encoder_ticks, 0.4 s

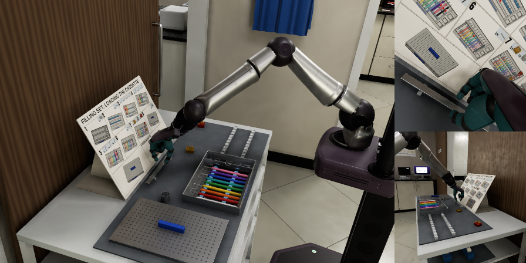R joints -15 56 30 72 -70 37 69, 650 338 908, 0 0 -100, 99 15 0, 12, tips 15 28 124, 15 66 126, 7 44 74, -10 40 66, -21 39 59. Torso joints 687. Base. Camera 58 1297 1646, 38 -79 -48, -89 -45 5
1874,2690,2392,2866,1248,2465,2839,12,15,28,124,15,66,126,7,44,74,-10,40,66,-21,39,59,687,0,0,2048

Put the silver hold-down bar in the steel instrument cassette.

1860,2713,2367,2865,1227,2441,2869,12,15,27,125,15,66,126,6,43,74,-10,40,65,-21,39,58,687,0,0,2048
